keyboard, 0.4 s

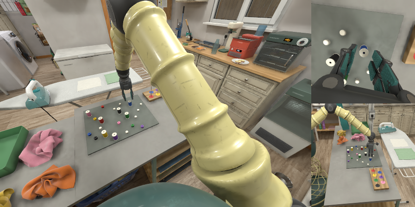R -214 527 700, 0 100 1, 95 0 32, 41. Base. Camera 626, 0 65 76, 100 0 0

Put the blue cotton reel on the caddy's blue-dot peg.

> d2 f41
